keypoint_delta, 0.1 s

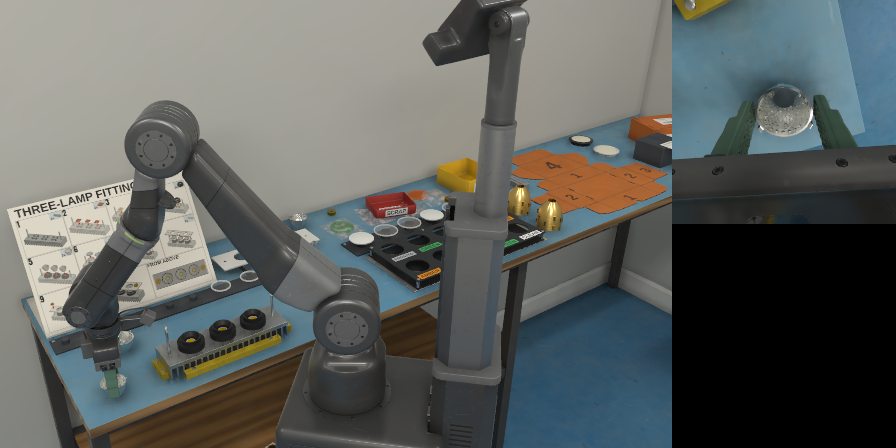R -451 944 1144, 0 100 0, 29 0 -96, 54. Base. Camera 975, 0 46 89, 100 1 0

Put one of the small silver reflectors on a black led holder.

R500500500501499494498499506
